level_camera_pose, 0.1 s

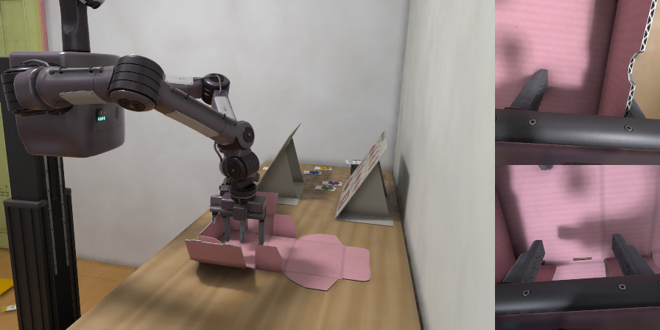R 0 441 1033, 4 99 14, 97 0 -26, 82. L -47 487 1151, -3 98 -21, -97 2 23, 70. Base. Camera 503, 0 23 97, 100 -2 0
R500610508504599514597500474082 L488622538497598479403502523070 B500500500

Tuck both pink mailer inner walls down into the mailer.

R505605501502600507597500474082 L488625538495598480403500523070
